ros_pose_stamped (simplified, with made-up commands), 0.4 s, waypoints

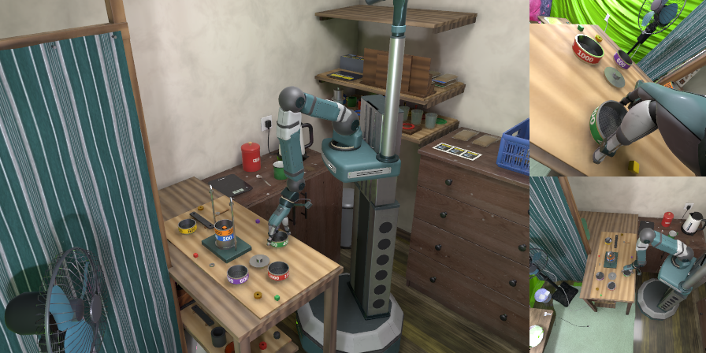R 403 204 39, 0 0 -100, 88 48 0, 65, tips 15 -9 124, 15 100 125, 6 43 74. Base. Camera 659 1692 1116, -13 -88 -46, -98 17 -5
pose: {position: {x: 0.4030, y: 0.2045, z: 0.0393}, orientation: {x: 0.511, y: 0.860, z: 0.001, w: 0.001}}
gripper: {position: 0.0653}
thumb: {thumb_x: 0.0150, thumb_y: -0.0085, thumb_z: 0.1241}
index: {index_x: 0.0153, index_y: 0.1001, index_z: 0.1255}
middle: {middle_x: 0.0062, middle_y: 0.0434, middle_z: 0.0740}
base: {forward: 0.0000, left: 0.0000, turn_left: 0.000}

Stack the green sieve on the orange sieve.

pose: {position: {x: 0.4032, y: 0.2047, z: 0.0391}, orientation: {x: 0.515, y: 0.857, z: 0.000, w: -0.001}}
gripper: {position: 0.0386}
thumb: {thumb_x: 0.0150, thumb_y: 0.0011, thumb_z: 0.1266}
index: {index_x: 0.0152, index_y: 0.0848, index_z: 0.1272}
middle: {middle_x: 0.0062, middle_y: 0.0426, middle_z: 0.0732}
base: {forward: -0.0001, left: 0.0000, turn_left: 0.000}
